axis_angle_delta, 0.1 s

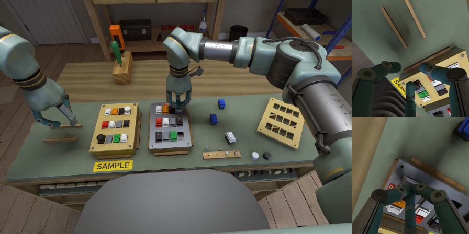R 538 -43 92, 1 0 -100, -100 0 -1, 0, tips 0 -7 146, 6 3 146, -6 3 146. L 445 325 149, 0 0 -100, 100 -1 0, 37, tips 0 27 146, 23 -14 147, -23 -14 147. Base. Head -4 52. Camera 99 -3 577, 61 -4 -79, -7 -100 0

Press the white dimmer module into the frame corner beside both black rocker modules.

right position: -0.1 0.0 -1.8; rotation: -0.20 0.98 0.04 0.3; thumb: 0.0 0.4 -0.2; index: -0.7 -0.3 -0.4; middle: 0.7 -0.4 -0.4
left position: 0.0 0.0 0.0; rotation: -0.08 0.99 -0.11 0.1; gripper: 3.7; thumb: 0.0 0.0 0.0; index: -0.1 0.0 0.0; middle: 0.0 0.0 0.0
base: 0.0 0.0 0.0
